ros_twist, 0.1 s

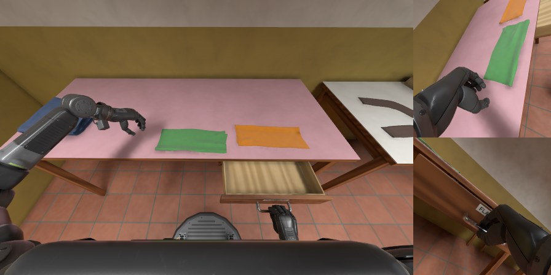R 187 -287 726, 65 -1 -76, 76 1 65, 0, tips 15 40 123, 19 53 125, 4 51 125, -13 56 122, -28 55 109. L 478 313 935, 0 0 -100, -71 71 0, 26, tips 14 -27 124, 21 -67 125, 4 -67 125, -13 -68 122, -28 -70 109. Base. Head 0 52. Camera 76 1 1412, 61 0 -80, 0 -100 0

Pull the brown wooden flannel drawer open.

right_twist: {linear: {x: -0.043, y: 0.000, z: 0.000}, angular: {x: 0.00, y: 0.00, z: 0.00}}
right_gripper: {position: 0.000}
right_thumb: {thumb_x: 0.000, thumb_y: 0.000, thumb_z: 0.000}
right_index: {index_x: 0.000, index_y: 0.000, index_z: 0.000}
right_middle: {middle_x: 0.000, middle_y: 0.000, middle_z: 0.000}
right_ring: {ring_x: 0.000, ring_y: 0.000, ring_z: 0.000}
right_little: {little_x: 0.000, little_y: 0.000, little_z: 0.000}
left_twist: {linear: {x: 0.000, y: 0.000, z: 0.000}, angular: {x: 0.00, y: 0.00, z: 0.00}}
left_gripper: {position: 0.026}
left_thumb: {thumb_x: 0.000, thumb_y: 0.000, thumb_z: 0.000}
left_index: {index_x: 0.000, index_y: 0.000, index_z: 0.000}
left_middle: {middle_x: 0.000, middle_y: 0.000, middle_z: 0.000}
left_ring: {ring_x: 0.000, ring_y: 0.000, ring_z: 0.000}
left_little: {little_x: 0.000, little_y: 0.000, little_z: 0.000}
cmd_vel: {linear: {x: 0.000, y: 0.000}, angular: {z: 0.00}}
head: {pan: 0.00, tilt: 0.00}
